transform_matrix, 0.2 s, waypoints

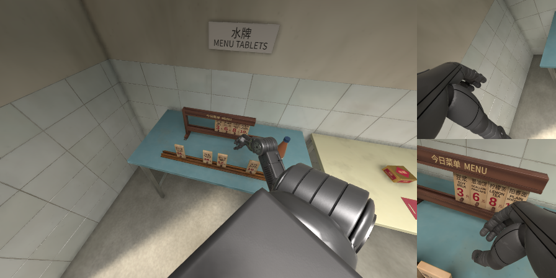R 392 -454 165, 44 32 -84, 59 -81 0, 23, tips 13 22 104, 17 57 105, 3 57 105, -11 58 102, -24 59 91. L 434 249 591, 0 0 -100, -100 0 0, 81, tips 13 10 103, 18 -89 104, 3 -90 105, -11 -90 102, -24 -88 86. Base. Head -39 47. Camera 113 -50 718, 53 -43 -73, -62 -78 0
right matrix: 0.681 0.585 0.441 0.392 0.493 -0.811 0.315 -0.454 0.542 0.003 -0.840 0.165; gripper: 0.023; thumb: 0.013 0.022 0.104; index: 0.017 0.057 0.105; middle: 0.003 0.057 0.105; ring: -0.011 0.058 0.102; little: -0.024 0.059 0.091
left matrix: 0.001 -1.000 -0.002 0.434 -1.000 -0.001 0.000 0.249 0.000 0.002 -1.000 0.591; gripper: 0.081; thumb: 0.013 0.010 0.103; index: 0.018 -0.089 0.104; middle: 0.003 -0.090 0.105; ring: -0.011 -0.090 0.102; little: -0.024 -0.088 0.086
base: 0.000 0.000 0.000
head: -0.673 0.819

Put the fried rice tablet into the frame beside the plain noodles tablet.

right matrix: 0.674 0.593 0.440 0.404 0.496 -0.805 0.324 -0.399 0.547 0.000 -0.837 0.154; thumb: 0.013 0.021 0.104; ring: -0.011 0.057 0.102
left matrix: 0.001 -1.000 0.000 0.433 -1.000 -0.001 0.000 0.249 0.000 0.000 -1.000 0.591
